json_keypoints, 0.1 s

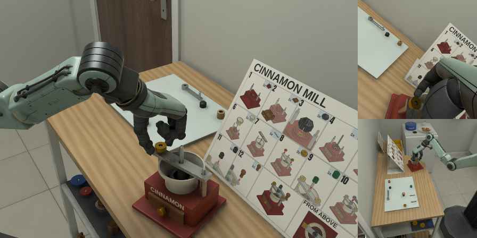R 468 -544 147, 0 0 -100, 99 -10 0, 16, tips 20 32 148, 22 81 150, 8 54 83, -14 50 75. Base. Camera 47 -1087 668, 55 63 -55, 75 -66 0
{"arm": {"points": [467.8, -543.3, 267.4, 450.2, -541.7, 147.4, 486.1, -545.4, 147.5], "thumb": [20.1, 32.5, 148.5], "index": [21.5, 81.3, 150.1], "middle": [8.3, 54.1, 83.3], "ring": [-13.6, 50.0, 74.9]}, "base": [0.0, 0.0, 0.000]}

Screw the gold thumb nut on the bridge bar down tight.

{"arm": {"points": [468.1, -543.7, 267.2, 453.8, -542.4, 147.2, 482.7, -545.4, 147.2], "thumb": [3.5, 38.5, 148.5], "index": [36.9, 75.7, 150.1], "middle": [8.3, 54.1, 82.6], "ring": [-13.6, 50.1, 74.5]}, "base": [-0.2, 0.0, 0.000]}
